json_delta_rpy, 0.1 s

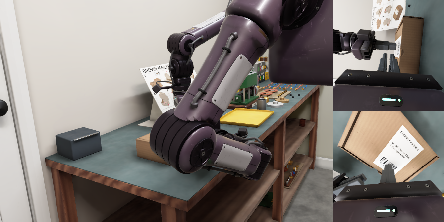R 474 -25 85, 0 0 -100, 72 -69 0, 0. L 408 15 101, 91 -41 0, 0 0 -100, 8. Base. Camera -139 782 397, 63 -74 -24, -77 -64 -6

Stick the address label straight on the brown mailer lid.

{"right": {"position": {"x": 0.1, "y": 0.0, "z": -4.6}}, "left": {"grip": 0.08}}
